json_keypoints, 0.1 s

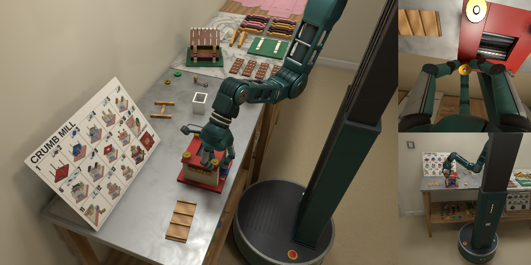R 281 385 992, 0 0 -100, -31 -95 0, 21, tips 0 -19 152, 17 10 152, -16 9 152. Base. Camera 89 965 1700, 28 -67 -69, -92 -39 0
{"arm": {"points": [281.1, 385.5, 1112.0, 287.8, 404.9, 992.1, 275.1, 365.9, 992.0], "thumb": [0.0, -18.5, 152.4], "index": [16.7, 9.6, 152.3], "middle": [-16.2, 9.3, 151.9]}, "base": [0.0, 0.0, 0.000]}

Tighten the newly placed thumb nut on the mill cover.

{"arm": {"points": [281.5, 384.7, 1113.0, 284.6, 398.5, 993.0, 279.1, 370.8, 993.0], "thumb": [0.0, -18.6, 152.4], "index": [16.7, 9.2, 152.3], "middle": [-16.2, 8.8, 151.9]}}
